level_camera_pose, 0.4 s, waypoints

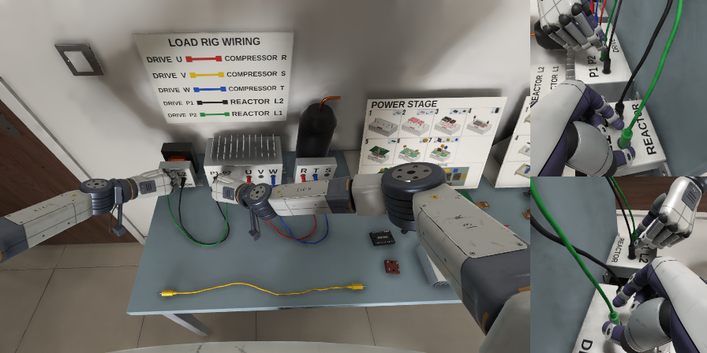R -122 653 467, -8 64 76, -100 -8 -3, 10, tips 15 29 124, 15 65 126, 7 44 73, -10 40 65, -21 39 59. L -307 651 483, 2 67 75, -99 9 -6, 12, tips 15 -28 124, 15 -66 125, 7 -44 73, -10 -40 65, -22 -39 59. Base. Head 0 52. Camera 707, 0 79 61, 100 0 0
R469663367492564576400492497010t500500500i500500500m500500500r500500500l500500500 L423663371502567575401509494012t500500500i500500500m500500500r500500500l500500500 B500500500 E500500

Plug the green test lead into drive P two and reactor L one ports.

R469663366492564576400492496010i500501500r500500501 Lm499500501r500500501l500500501
